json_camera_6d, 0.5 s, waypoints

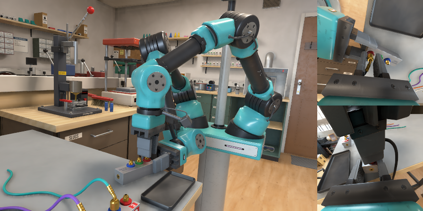R -21 159 589, -70 18 -69, -72 -15 68, 35. L -31 122 580, -7 99 15, -46 10 -88, 21. Camera 268, 6 -99 -15
{"right": {"position": [-0.021, 0.159, 0.589], "rotation": [-0.022, -0.972, -0.235, -0.717, -0.148, 0.682], "gripper": 0.035}, "left": {"position": [-0.031, 0.122, 0.580], "rotation": [0.884, 0.129, -0.449, -0.462, 0.101, -0.881], "gripper": 0.021}}

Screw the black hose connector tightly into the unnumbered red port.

{"right": {"position": [-0.021, 0.159, 0.589], "rotation": [-0.022, -0.972, -0.233, -0.717, -0.147, 0.681], "gripper": 0.000}, "left": {"position": [-0.031, 0.122, 0.580], "rotation": [0.905, 0.125, -0.407, -0.420, 0.107, -0.901], "gripper": 0.009}}
